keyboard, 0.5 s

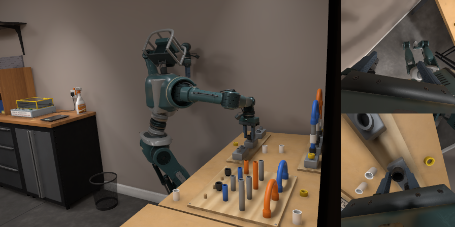R 427 518 1622, 0 100 -1, -65 1 76, 39. L 116 174 2141, 0 100 -1, 7 -1 -100, 110. Base. Camera 585, -2 21 98, 100 8 0

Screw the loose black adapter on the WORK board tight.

R> a1 e1 x39
